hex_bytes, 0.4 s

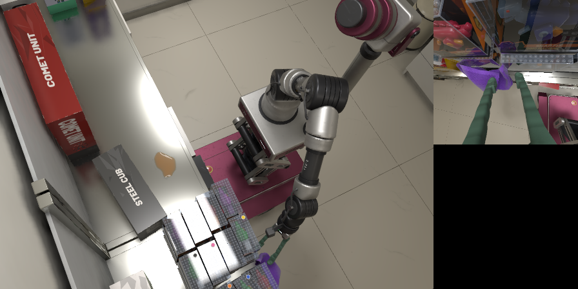R 299 1394 205, -27 87 -41, -67 14 73, 44. Camera 1837, 9 91 39, 100 -10 0

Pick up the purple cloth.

8188048CF8008008008AC
